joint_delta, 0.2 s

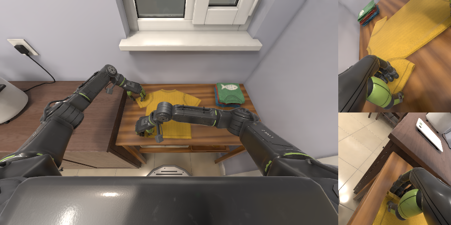R joints 53 13 -84 100 58 -56 -7, 327 123 15, 1 -1 -100, 0 100 -1, 19, tips 15 31 123, 21 64 125, 4 66 125, -12 61 122, -28 63 109. L joints 57 29 -56 50 95 -76 -82, 561 202 16, 0 0 -100, -1 100 0, 31, tips 15 -24 124, 21 -70 126, 4 -70 125, -12 -70 122, -28 -73 109. Torso joints 420. Base. Head 0 57. Camera 93 2 595, 54 0 -84, 0 -100 0

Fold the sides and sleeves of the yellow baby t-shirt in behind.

R500500500499501501498503t500497501i500499500m500500500r500498500l500499500 L500497500494499501496501t500500500i500500500m500500500r500500500l500500500 B500500500
